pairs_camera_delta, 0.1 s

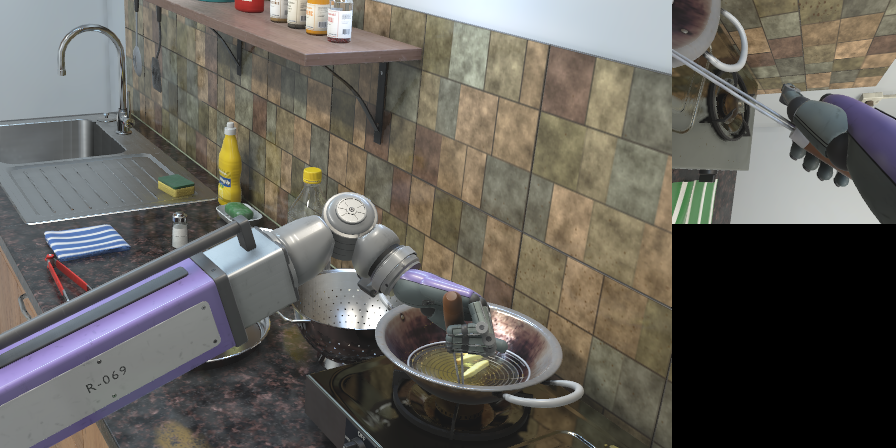R 150 177 984, 12 92 -37, 99 -15 -3, 0, tips 54 100 78, 21 39 77, 5 37 76, -11 37 75, -27 38 70. Camera 799, 6 -93 -37

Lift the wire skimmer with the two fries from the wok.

position x=+4 y=-9 z=-5 rotation rx=+2.1 ry=-1.4 rz=+2.6 thumb thumb_x=+0 thumb_y=+0 thumb_z=+0 index index_x=+0 index_y=+0 index_z=-1 middle middle_x=+0 middle_y=+0 middle_z=-1 ring ring_x=+0 ring_y=+0 ring_z=-1 little little_x=+0 little_y=+0 little_z=-1
